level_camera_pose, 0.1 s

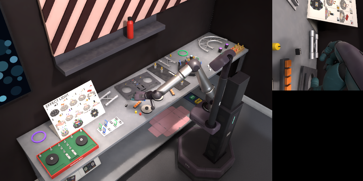R -9 1490 1557, -24 72 65, -97 -14 -19, 26, tips 16 18 107, 16 75 107, 7 43 74, -9 40 66, -21 39 59. Base. Camera 1588, -1 67 75, 100 1 0
R498872639476572565403486481026t500500500i500500500m500500500r500500500l500500500 B500500500

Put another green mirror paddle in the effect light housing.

B501443500
